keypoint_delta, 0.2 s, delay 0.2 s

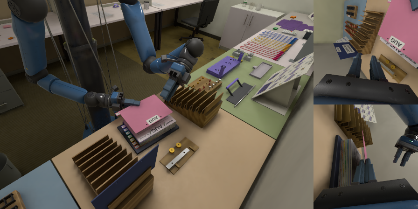R -66 559 592, 100 2 -9, 2 -100 -1, 4. L 56 413 490, -48 59 -65, 37 81 46, 26. Base. Camera 656, 3 68 73, 100 -5 0

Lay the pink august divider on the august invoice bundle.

R500500500500495501500504501 L499501499502504505502506502 B500500500
